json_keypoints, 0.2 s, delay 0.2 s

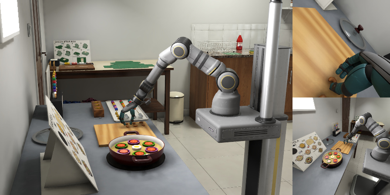R 496 -254 840, 1 0 -100, 100 3 1, 20, tips 13 23 105, 18 55 105, 4 56 105. Base. Camera 782 1509 1424, -21 -95 -24, -98 21 0
{"arm": {"points": [494.8, -253.9, 960.3, 475.5, -254.4, 840.2, 515.8, -253.3, 840.5], "thumb": [12.8, 22.8, 104.8], "index": [17.8, 55.4, 105.0], "middle": [3.8, 55.8, 105.2]}, "base": [0.0, 0.0, 0.000]}

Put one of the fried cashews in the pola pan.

{"arm": {"points": [494.5, -253.2, 947.3, 475.4, -253.8, 827.2, 515.5, -252.8, 827.5], "thumb": [12.9, 22.8, 104.8], "index": [17.9, 55.8, 105.7]}, "base": [0.0, -0.1, 0.000]}
